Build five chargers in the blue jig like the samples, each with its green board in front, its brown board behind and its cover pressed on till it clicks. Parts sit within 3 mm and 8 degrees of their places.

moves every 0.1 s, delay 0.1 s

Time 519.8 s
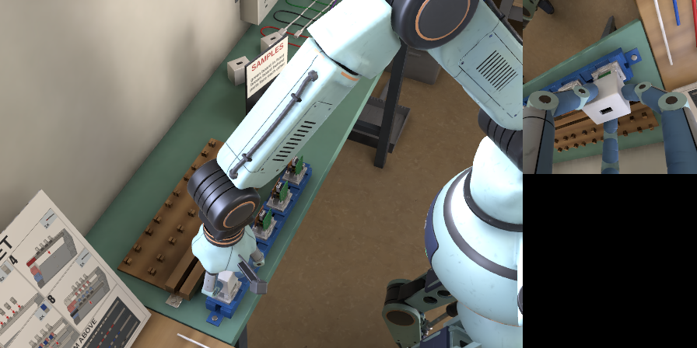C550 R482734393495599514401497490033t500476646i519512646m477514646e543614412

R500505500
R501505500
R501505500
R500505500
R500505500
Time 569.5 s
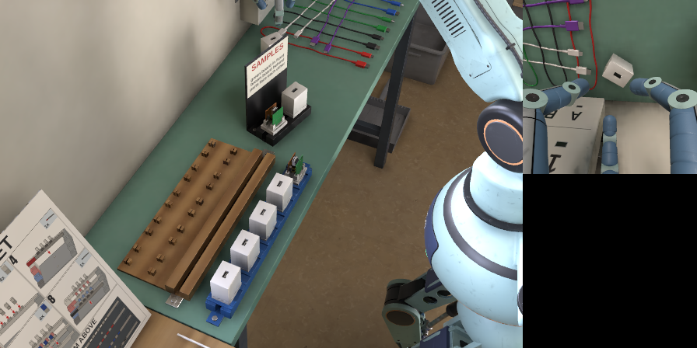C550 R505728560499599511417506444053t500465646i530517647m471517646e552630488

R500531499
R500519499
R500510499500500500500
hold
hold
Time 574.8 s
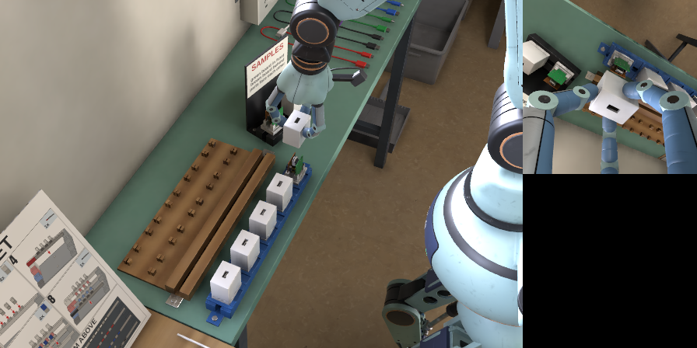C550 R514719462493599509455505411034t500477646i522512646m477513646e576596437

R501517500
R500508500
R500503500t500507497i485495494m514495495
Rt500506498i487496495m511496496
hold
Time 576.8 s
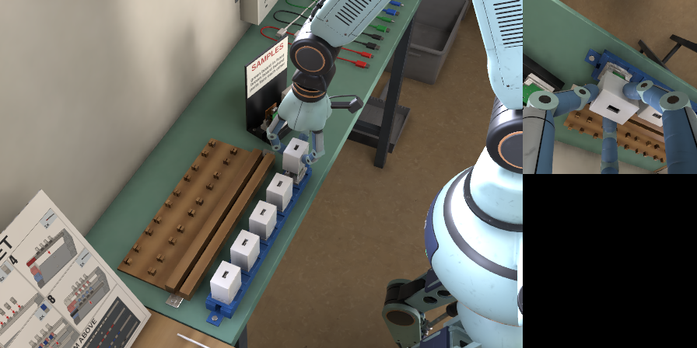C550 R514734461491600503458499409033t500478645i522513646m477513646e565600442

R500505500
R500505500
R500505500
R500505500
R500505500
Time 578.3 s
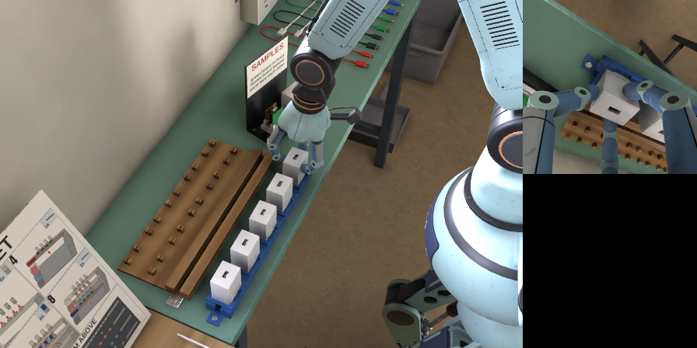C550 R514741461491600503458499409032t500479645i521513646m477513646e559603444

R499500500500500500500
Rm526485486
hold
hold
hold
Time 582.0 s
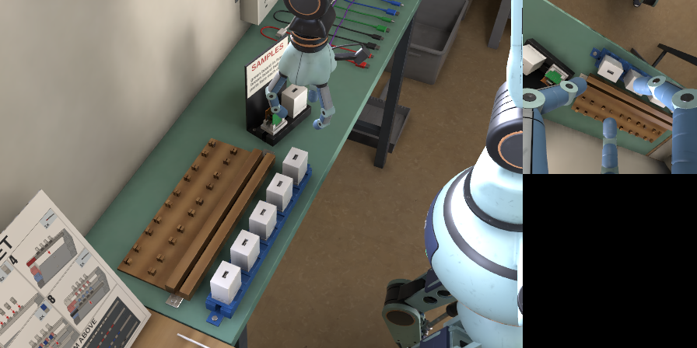C550 R516708460500600500458500409060t500462646i533519646m467519646e582594436

done
